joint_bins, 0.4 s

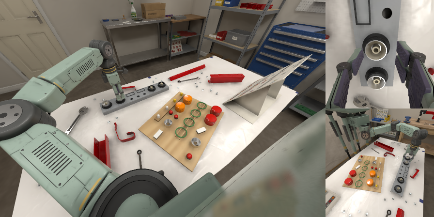R joints -38 104 85 84 77 96 40, 788 -51 86, 0 0 -100, -100 -5 0, 55. Torso joints 577. Base. Head -29 48. Camera 225 -38 505, 59 -32 -74, -48 -88 0

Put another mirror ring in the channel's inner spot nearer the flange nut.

120 136 115 181 114 125 81 117 128 128 128 128 128 128
